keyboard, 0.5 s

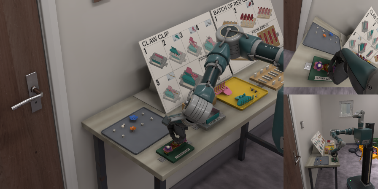R 97 1014 1306, -1 100 1, -43 -2 90, 0, tips 18 38 107, 19 52 108, 6 43 74, -10 40 66, -22 39 59. Camera 1056, -1 53 85, 100 2 0

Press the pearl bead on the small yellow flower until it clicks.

> f9 thumb 2 16 -10 index 3 -16 -11 middle 1 0 -3 ring 0 1 -2 little 1 0 -2
